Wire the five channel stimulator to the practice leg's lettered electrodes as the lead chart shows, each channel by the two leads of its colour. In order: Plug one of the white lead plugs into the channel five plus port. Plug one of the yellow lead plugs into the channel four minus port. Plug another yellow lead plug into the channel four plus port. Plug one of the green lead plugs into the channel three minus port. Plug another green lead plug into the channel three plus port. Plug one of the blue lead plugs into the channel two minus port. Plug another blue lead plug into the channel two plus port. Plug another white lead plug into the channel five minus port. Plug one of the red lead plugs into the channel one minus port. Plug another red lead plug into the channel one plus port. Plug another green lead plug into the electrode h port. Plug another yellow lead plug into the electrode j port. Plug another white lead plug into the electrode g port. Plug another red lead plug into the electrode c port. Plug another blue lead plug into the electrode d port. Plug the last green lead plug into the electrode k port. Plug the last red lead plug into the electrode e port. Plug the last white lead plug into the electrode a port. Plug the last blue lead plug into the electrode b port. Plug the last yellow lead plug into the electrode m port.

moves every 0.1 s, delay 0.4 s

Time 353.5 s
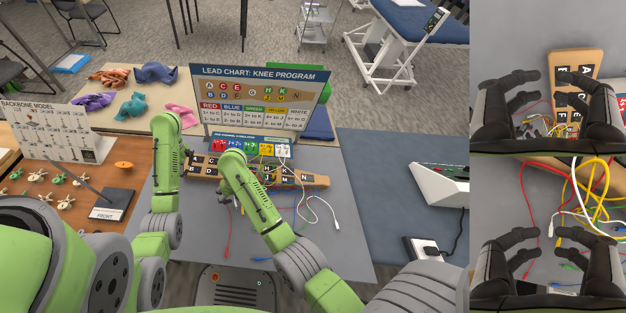C555 R500682326500600500595500530020t519483631i518518631m482518631r482482630e539625259 L449670353500600500523500597019t518517630i518482630m482482630r482518630e452635281

hold
R501500499
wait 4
Re500492500
hold
hold
R502489496
R504476494
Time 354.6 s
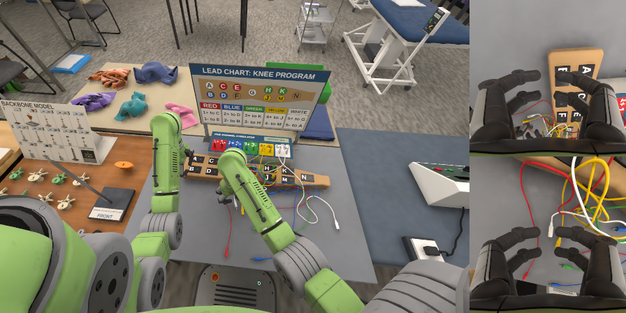C555 R500682326500600500595500530020t519483631i518518631m482518631r482482630e539625259 L449670353500600500523500597019t518517630i518482630m482482630r482518630e452635281

R507463492501502500500
R512457491501504500500 L502498498
R528462492502506500500 L509497493500501500500
R545473493503507500500 L519496487500503501500
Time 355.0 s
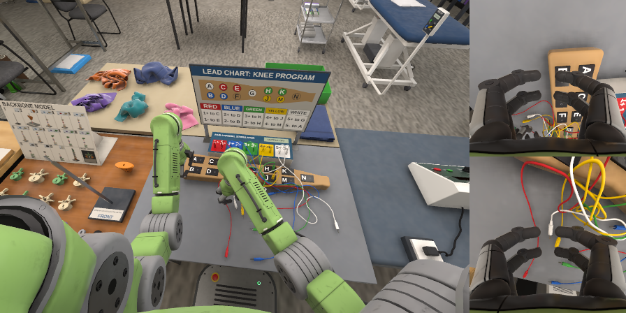C555 R500679325500600500596500530020t519483631i518518631m482518631r482482630e539624259 L449671352500600500523500597019t518517630i518482630m482482630r482518630e452636280

R557484494504509499500 L529495480500508501500
R562490495504511499500e516512478 L537493475500514500500
R562494496504512499500 L542494473500520500500
R562495498505512499500 L544496472499526500500
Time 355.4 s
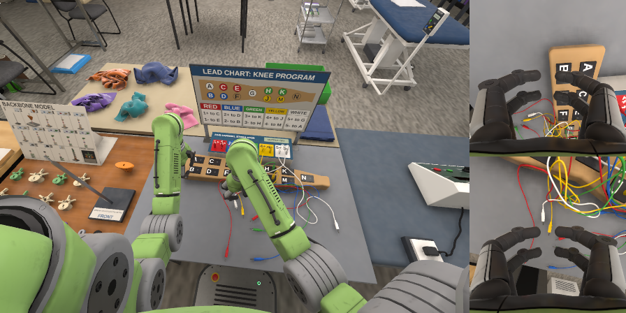C555 R509664322499600503597500523020t519483631i518518631m482518631r482482630e543618254 L451670351500600500524500597019t518517630i518482630m482482630r482518630e453636280

R561497502505512499500 L543501475499529499500
R561499505505512499500 L541506478499530499500
R562500507505512499500 L540509480499530499500
R562500507505512499500 L540510480500529499500
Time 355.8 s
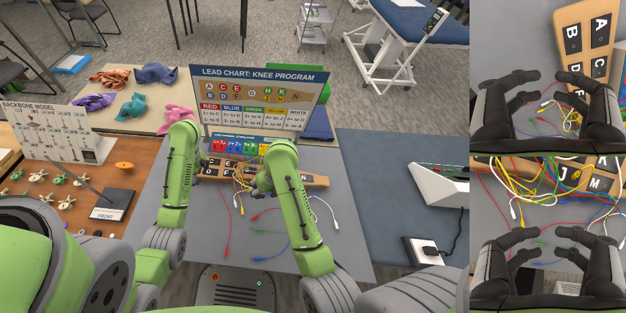C555 R533660321500599510600499508020t519483631i518518631m482518631r482482630e549621245 L467668341499600501545500589019t518517630i518482630m482482630r482518630e456634271

R561500507505512498500e503511507 L541513480500529499500
R561500507505511498500 L540518480500528500500
R560502509505509499500 L530527486500523500500
R559504512504508499500 L519533493500517499500
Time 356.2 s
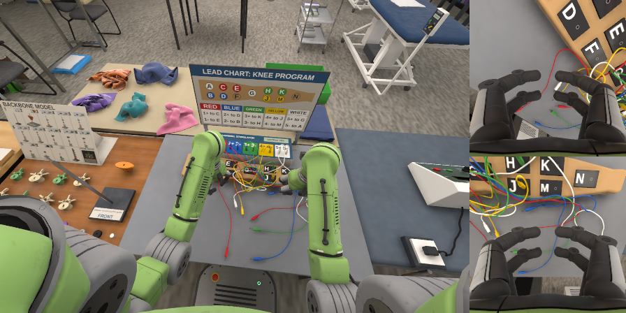C555 R559660324502599517600500491020t519483631i518518631m482518631r482482630e552622240 L484670332500600500579500561019t518517630i518482630m482482630r482518630e459634265

R553508514503506499500 L510532498500510499500
R545509515502504498500 L504525500500504499500
R534508512 L500513500500501499500
R524505509 L499504500
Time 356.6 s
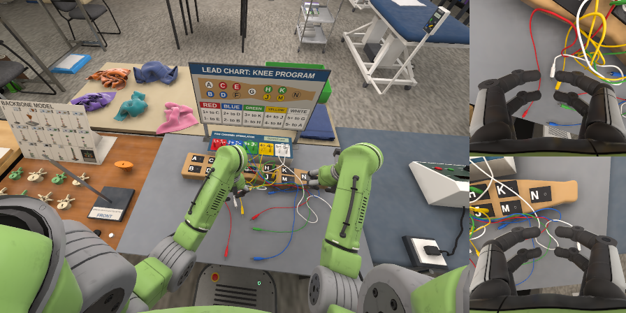C555 R584659328505597523597501476020t519483631i518518631m482518631r482482630e554624245 L499678326499600500596501528019t518517630i518482630m482482630r482518630e461637262

R513502504501501499500
L499499499
hold
hold
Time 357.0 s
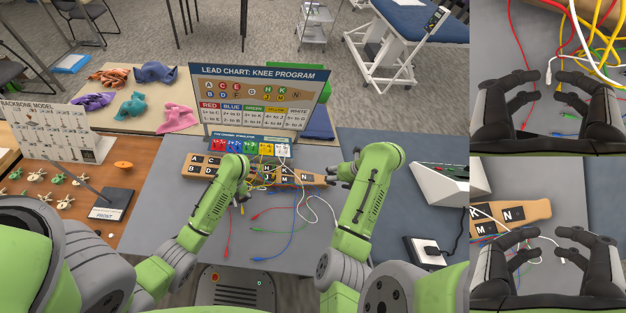C555 R601662333507597524596500472020t519483631i518518631m482518631r482482630e560624253 L501687325499600500598501521019t518517630i518482630m482482630r482518630e461641261

hold
hold
hold
R499499500
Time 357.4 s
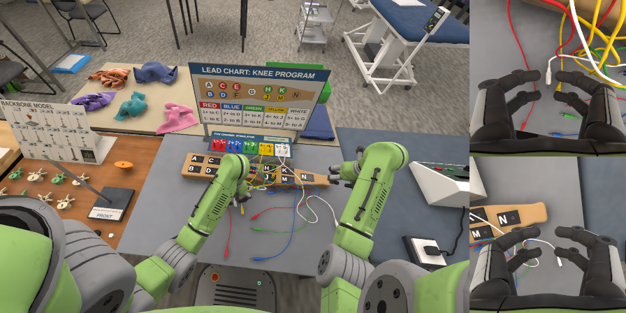C555 R604663335507597525596500471020t519483631i518518631m482518631r482482630e562625255 L501687325500600500598500522019t518517630i518482630m482482630r482518630e461641261

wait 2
R499499499
hold
Re499495499 L499506500e499496499
L498519501500501500500e498499498
L498524501500502499500
L498520499
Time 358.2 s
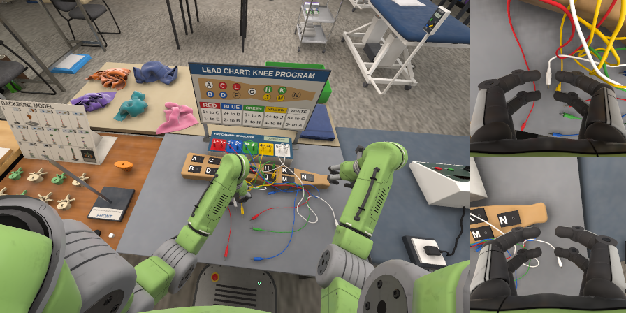C555 R603663335508597525596500471020t519483631i518518631m482518631r482482630e562625255 L501687325500600500598500522019t518517630i518482630m482482630r482518630e461641261

L499511499
L500507499501500500500
L500504499
L499503499
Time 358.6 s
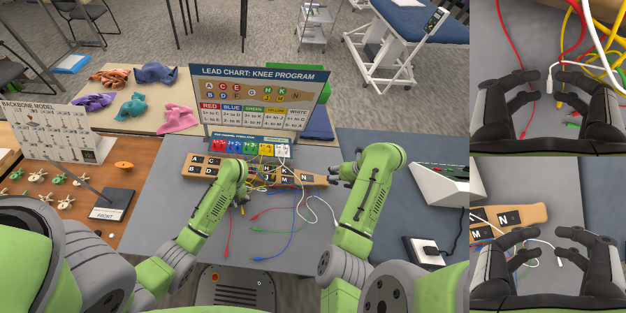C555 R603664335508597525596500471020t519483631i518518631m482518631r482482630e561625255 L500695326500600499598500520019t518517630i518482630m482482630r482518630e461642261

hold
L499502499t500501501
hold
Lr500500501
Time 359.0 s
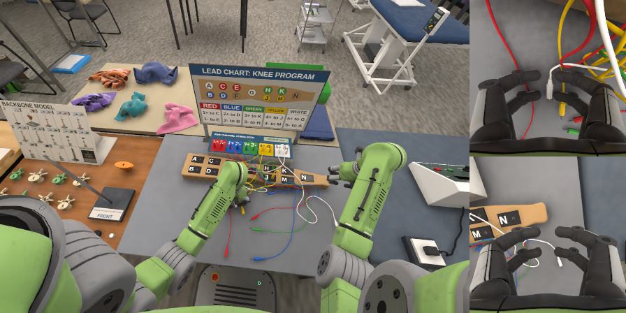C555 R603664335508597525596500471020t519483631i518518631m482518631r482482630e561625255 L500698326500600500598500520019t518517630i518482630m482482630r482518630e460643260

Lt501501502
hold
hold
hold
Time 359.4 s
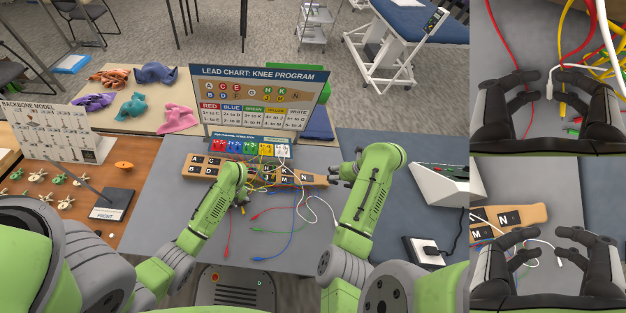C555 R603664335508597525596500471020t519483631i518518631m482518631r482482630e561625255 L500698326500600501598499520019t518517629i518482630m482482630r482518630e460643260

L499501500t500499501i500502500m500502500r500497500
L500501500t499496501i500504500m500505500r500495500
Li500504501r500495500
Lt500497500i500504500m500505500r500495500
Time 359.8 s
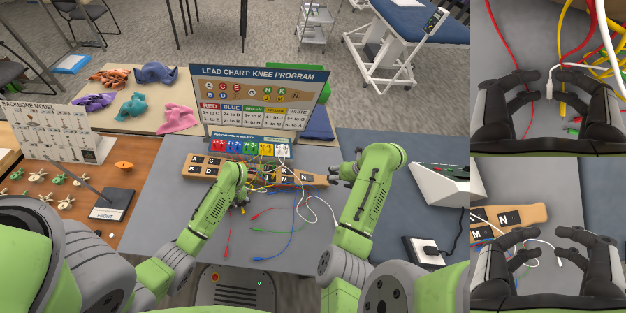C555 R603664335508597525596500471020t519483631i518518631m482518631r482482630e561625256 L500698326501600501598499520019t519517630i518482630m482482630r482517631e460643260

Lt500497500i500505500m500505500r500495500
L499501499t500497500i500505500m500502500r500499500
Lt500497500i500505500m500499500
Lt500496500i500505500r500501500
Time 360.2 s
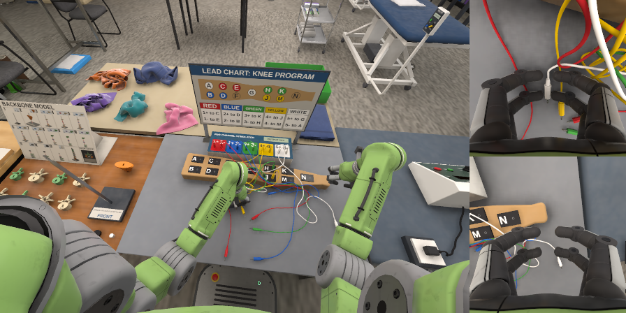C555 R603664335508597525596500471020t519483631i518518631m482518631r482482630e561625255 L501698326500600501598499520012t518514630i518486631m482487630r482513631e460643260

Lt500496500i500505500
Lt500496500i500505500
Lt500496500i500505500
Lt500500499i500506500
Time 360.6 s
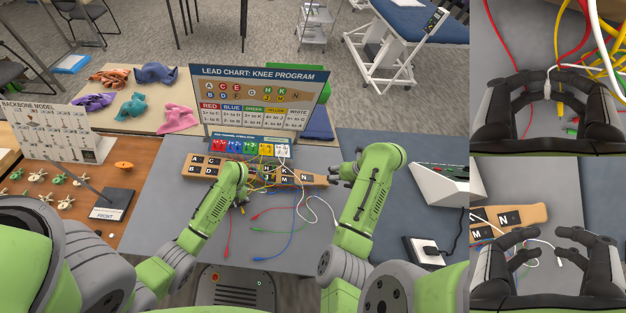C555 R603664335508597525596500471020t519483631i518518631m482518631r482482630e561625255 L501698326500600500598500520003t518511630i518491631m482487631r482512631e460643261

Lt500499499i500502499m500501500r500499500
Lt500492494i500512491m500512493r500488493
Lt500484489i500521483m500522486r500478485
Lt500480485i500527476m500527480r500473479
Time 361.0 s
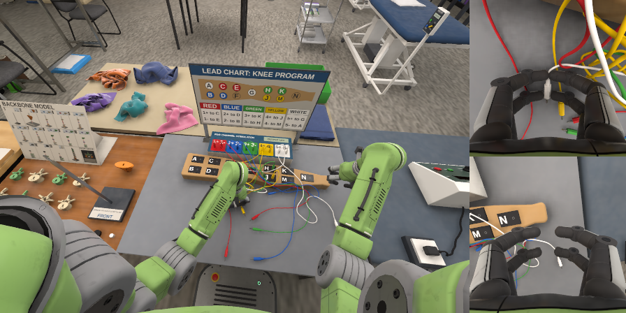C555 R603664335508597525596500471020t519483631i518518631m482518631r482482630e561625255 L501698326500600501598500520000t518508632i518494632m482487631r482512631e460643261

Li500525478
Lt500483487
hold
hold
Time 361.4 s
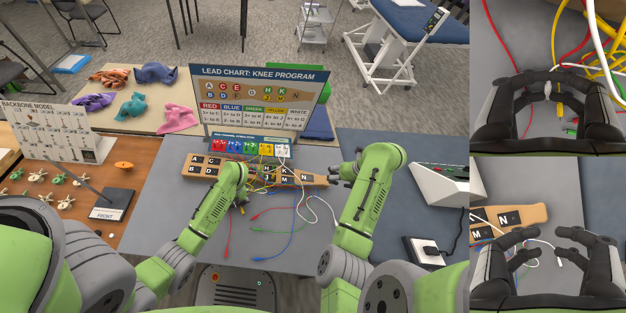C555 R603664335508597525596500471020t519483631i518518631m482518631r482482630e561625255 L501698326500600500598500520000t518506629i518497629m482490629r482510629e460643260

L499498499
L499496499
L497493499i500526478
L493491498
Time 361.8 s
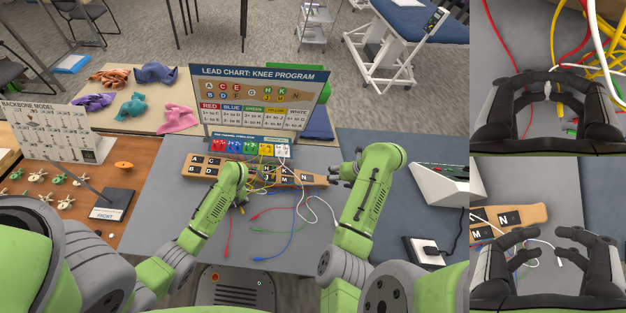C555 R603664335508597525596500471020t519483631i518518631m482518631r482482630e561625255 L501698326500600500598500520000t518506629i518496629m482490629r482510629e460643260

L486493495500504500500
L479497493500508500500
L476499493500510500500
L475500493500510500500
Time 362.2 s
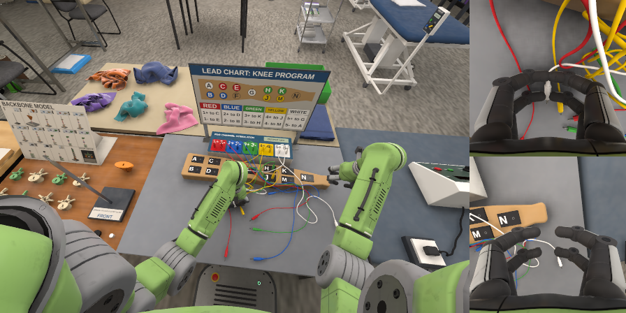C555 R603664335508597525596500471020t519483631i518518631m482518631r482482630e561625255 L500696326500600500598500520000t518506630i518496629m482490629r482510629e460642260

L475500493500510501500
L475500493500510501500
L476499492500510500500
L476499492500509500500
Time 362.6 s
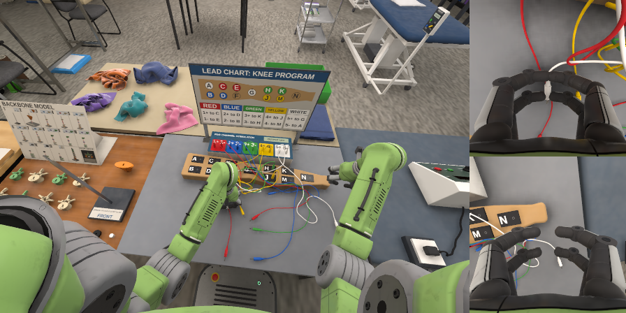C555 R603664335508597525596500471020t519483631i518518631m482518631r482482630e562625255 L492695323501600500600499509000t518506630i518496629m482490629r482510629e457642256

L475500492500509501500
L475500493500510501500
L476500493500510500500
L477500493500509500500
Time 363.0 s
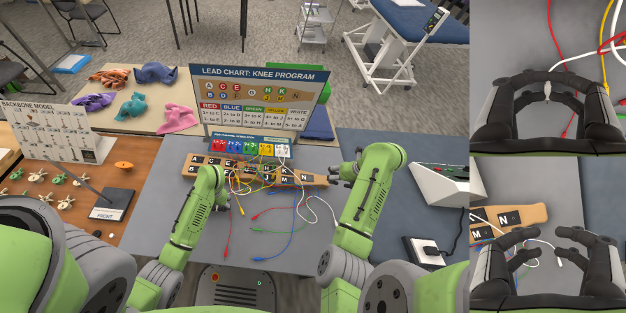C555 R603664335508597525596500471020t519483631i518518631m482518631r482482630e562625255 L481695320501600500600499494000t518506630i518496629m482490629r482510629e454642250

L485499495500506501500
hold
hold
hold
